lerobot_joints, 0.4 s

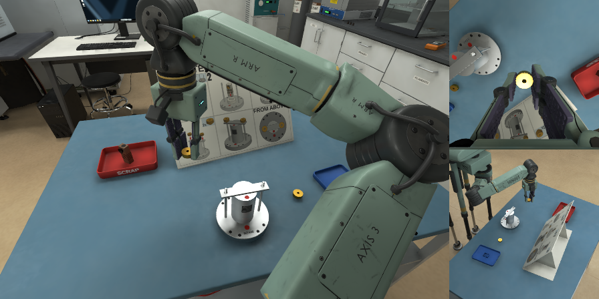R joints 59 109 -61 111 -61 108 -88, 612 12 184, 1 0 -100, 50 86 1, 23. Torso joints 530. Base. Head -9 40. Camera 240 -13 489, 76 -11 -64, -15 -99 0
{"j1.pos": 59.2, "j2.pos": 109.2, "j3.pos": -61.1, "j4.pos": 111.2, "j5.pos": -60.6, "j6.pos": 107.5, "j7.pos": -88.1, "grip.pos": 19, "t1.pos": 530.0, "forward.pos": 0.0, "left.pos": 0.0, "turn_left.pos": 0.0, "pan.pos": -8.6, "tilt.pos": 40.0}

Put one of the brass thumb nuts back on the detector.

{"j1.pos": 71.2, "j2.pos": 108.8, "j3.pos": -55.2, "j4.pos": 117.3, "j5.pos": -55.4, "j6.pos": 109.5, "j7.pos": -140.9, "grip.pos": 11, "t1.pos": 529.6, "forward.pos": -0.1, "left.pos": -0.1, "turn_left.pos": 0.0, "pan.pos": -8.5, "tilt.pos": 40.0}
